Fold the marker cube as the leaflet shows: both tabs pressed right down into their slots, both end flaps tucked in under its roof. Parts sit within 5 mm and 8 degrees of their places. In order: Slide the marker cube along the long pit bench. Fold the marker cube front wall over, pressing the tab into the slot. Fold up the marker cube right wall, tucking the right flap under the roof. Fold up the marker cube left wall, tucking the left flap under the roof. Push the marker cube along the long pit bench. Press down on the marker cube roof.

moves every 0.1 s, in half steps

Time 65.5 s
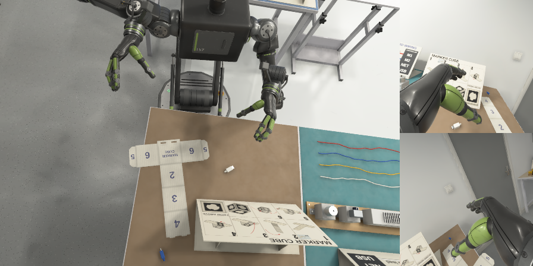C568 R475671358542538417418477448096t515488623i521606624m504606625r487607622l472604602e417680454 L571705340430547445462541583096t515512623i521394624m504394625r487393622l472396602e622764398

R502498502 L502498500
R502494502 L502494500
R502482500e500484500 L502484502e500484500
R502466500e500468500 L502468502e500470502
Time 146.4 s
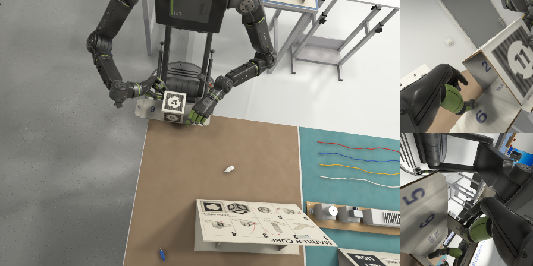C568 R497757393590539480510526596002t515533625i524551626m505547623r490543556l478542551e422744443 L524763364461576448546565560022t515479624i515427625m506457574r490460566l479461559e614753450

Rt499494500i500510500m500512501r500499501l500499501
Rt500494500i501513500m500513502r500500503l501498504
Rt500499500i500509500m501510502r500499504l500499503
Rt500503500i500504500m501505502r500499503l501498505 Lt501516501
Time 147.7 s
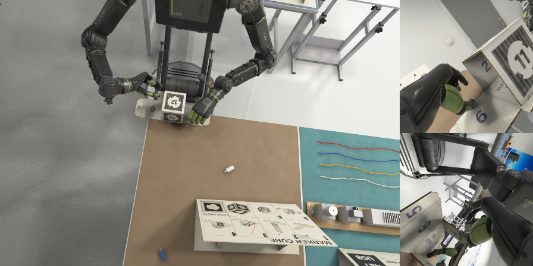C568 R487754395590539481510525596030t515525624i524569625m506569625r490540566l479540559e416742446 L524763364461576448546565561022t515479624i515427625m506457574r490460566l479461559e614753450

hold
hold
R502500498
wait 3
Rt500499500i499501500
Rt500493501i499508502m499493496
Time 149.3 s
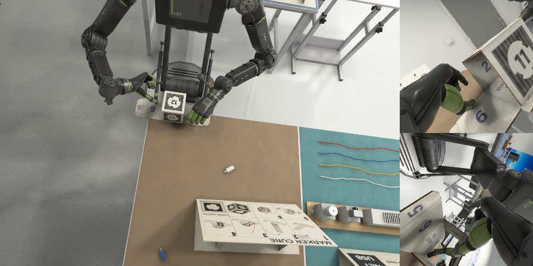C568 R488754395590539481510525596072t515487623i515606623m506543576r490540566l478539560e416742446 L524763364461576448546565561022t515479624i515427625m506457574r490460566l479461559e614753450

hold
Lt501516501
R500500502498504502500t500514502i500491502 L501510504
R499500504497512507500t500517502i500488502 L503508504
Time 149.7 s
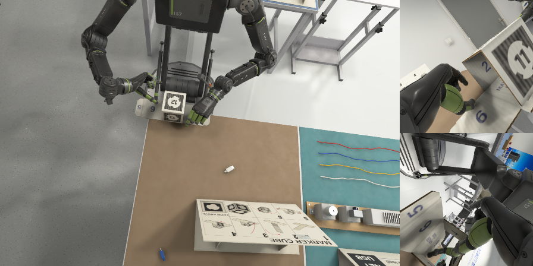C568 R488754395589540479511526596069t515490623i515604624m506544574r490540566l478539560e416742447 L524763364461576449546565561022t515479624i515427625m506457574r490460566l479461559e614753450

R497498507496524511500t500515501i500488501 L503504506
R496500511493540517500t500510500i500488500 L503496508
R493502516493554519500t500510500i500489500 L506488509t501514501
R493504516496562515500t500513500i500488500 L506478511
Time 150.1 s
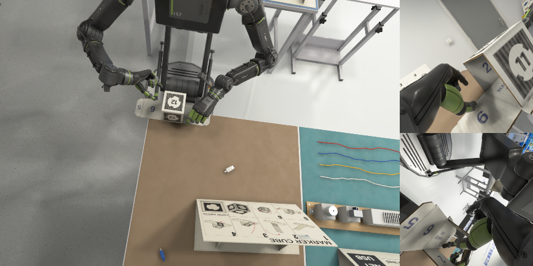C568 R486755395575548454534532589043t515508625i515587626m506544574r490540566l478539560e410741457 L525762365461577449546564561029t516486625i515427625m506457574r490460566l479461559e615752449

R492504514499564508500t500511500i500488500 L506468511t500507500
R494502513502564500500t500509500i500489500 L506460511t499495500
R494504513505564493500t500508500i500488500 L504458511t499489499
R494506511508564486500t500508500i500495500 L502456512t499488499
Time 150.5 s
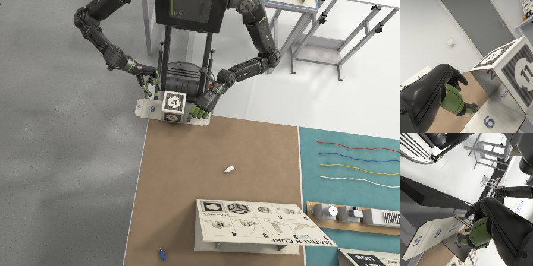C568 R483756397545550426571531564024t515520625i515573626m506544574r490540566l478539560e405741474 L526754367461577449546564561031t516488625i515427625m506457574r490460566l479461559e617750448

R493506509509562480500t500503500i500495500e514516579 L502454510
R493504507508560474500t500501499i500497499e529526584 L500454510
R493504507507558470500t500506498i500490498m500500499r500500499l501500499e546532589 L500454510t500498500
R493506507508556464500t500502500i500499500m499500500r500499500l501500500e563536595 L498456511
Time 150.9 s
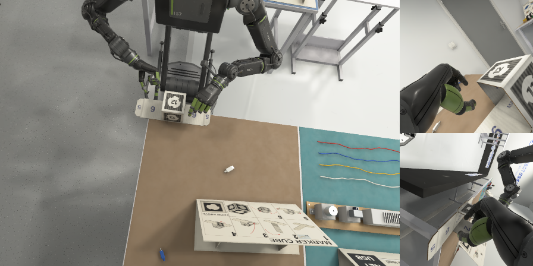C568 R480757398518550415596512527016t515525624i515567625m506544574r490541566l478539559e411746491 L526745369461577449546564561024t515480624i515427625m506457574r490460566l479461559e618748445

R493506507505554457500e578536600 L497458509
R491506508502554451500m500500501r500500501e593530604 L493462509
R491506508501554445500t500499500e603518602 L488466510
R491506506498554440500e601504592 L481474509
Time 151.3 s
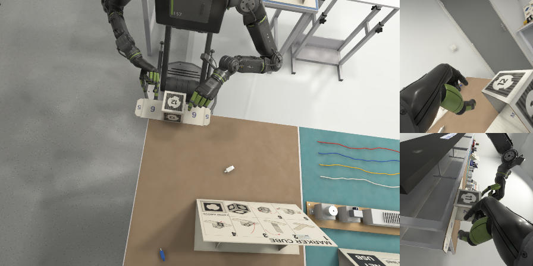C568 R478758399501549413596475487015t515526625i516568625m506544574r490540566l479539560e430752513 L524737372461577449546564561023t515480624i515427625m506457574r490460566l479461559e617747440

R490506504494550440500e571492571 L477482508
R492504503491538447500e508480537 L477490506
R492504501490530455500e430468494 L476492504
R488510502491528459500e397466465 L476496502
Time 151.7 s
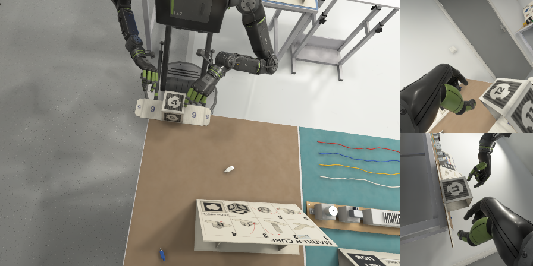C568 R476759400494544411570438465016t515525624i516568625m506544575r490540566l479539560e432748521 L520734373461577449546564561023t515480624i515427625m506457574r490460566l479461559e611749437

R482514503486526454500e412478450 L470498503
R485508505474524446500e453496453 L464500504
R487516506468520447500e489514459 L465500506
R485526507465514451500 L467500506
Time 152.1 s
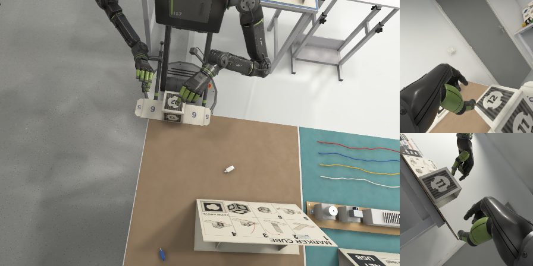C568 R472762402493532406536413467016t515525624i516568625m506544575r490540566l479539560e420746512 L512734374461577449547564561023t515480624i515427625m506457574r490460566l479461559e604753435

R485536507462510454500 L472500505
R485544507458508459500 L478500504
R489538506464508466500 L484500503
R494524503473508474500 L490500502
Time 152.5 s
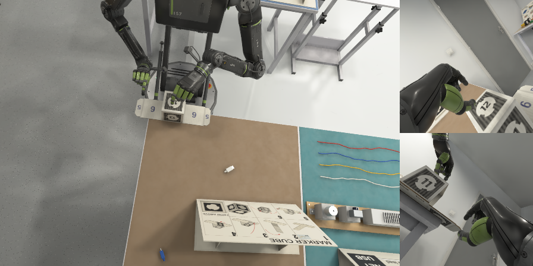C568 R469770404494506400506400494016t515525624i516568625m506544575r490540566l479539560e428755503 L507734375461577449547564561023t515480624i515427625m506457574r490460566l479461559e598755434

R498510498485508486500
R500504498
hold
hold
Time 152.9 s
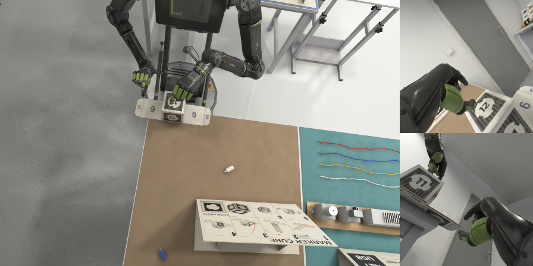C568 R469771404491500400500400500016t515525624i516568625m506544575r490540566l479539560e432757501 L507734376461577449547564561023t515480624i515427625m506457574r490460566l479461559e597755434

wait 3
L500500498
hold
hold
R500494486498500498500t500503500i499498500 L499516496500502502500
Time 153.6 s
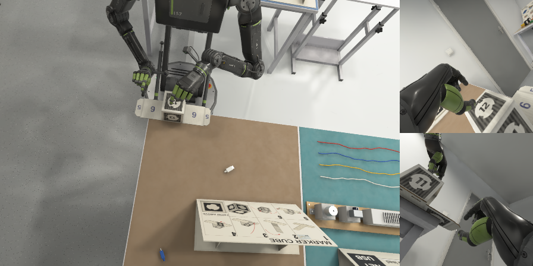C568 R469771404491500400500400500016t515525624i516568625m506544575r490540566l479539560e432757502 L506734375461577449547564561023t515480624i515427625m506457574r490460566l479461559e597755434

R497490470t500504499i500496499m500500499r500500499 L497532494
R495490462498502500500t501510498i501490498m500500497r500500497l500501498 L497532496500502500500
R495492462t500502500i500497500m500500499r500500499l500501500 L498520498
R496494466t501507498i501493498m500500499r500500499l500500499 L500514500
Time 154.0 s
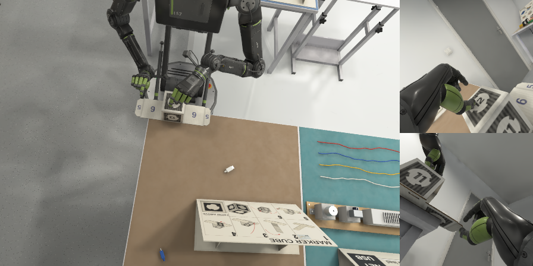C568 R468770397490499401500400501005t516532623i516561624m506543572r490540565l479540558e433759497 L506739375460576449547565560021t515478624i515427625m506457574r490460566l479461559e599756437

R497496472t499500501i499499501m500500502r500500501l500499501 L500514500
R499500482i500498501r500500501 L500512498t500505501
Rt499500502l500500501 L499510496t500507501
Rt500502501i501496501 Lt500509501
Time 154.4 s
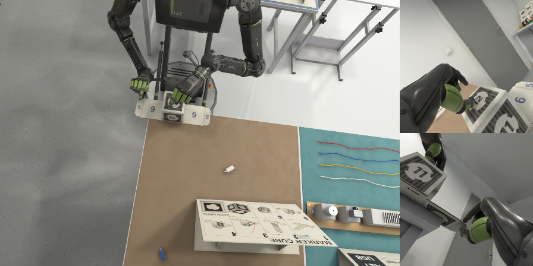C568 R468769393490498401500400502004t515532624i516560626m507543574r490540566l479539559e434760495 L506740375460576449547565560017t515474623i515427625m506457574r490460566l479461559e599756438

Rt500504500i500495500 Lt500510502
Rt500506500i501494500 Lt500511502
Rt500506500i501493499 Lt500512502
Lt500513502
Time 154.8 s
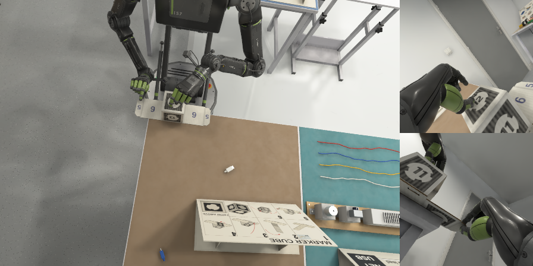C568 R468769393490499401500400502000t515538625i517554626m506543574r490540566l478539560e434760495 L506740375460576449547565560018t515474624i515427625m506457574r490460566l479461559e599756438

R500498498500500502500t500502499 Lt500514502
R500496498502500514500t501509496i501491496m500500498r500500499l501500499 Lt500515502
R500492498503500530500t502517493i503484493m500500497r500500497l501500497 Lt500516501
R502488498504500548500t502521491i503481491e456478504 Lt500517501
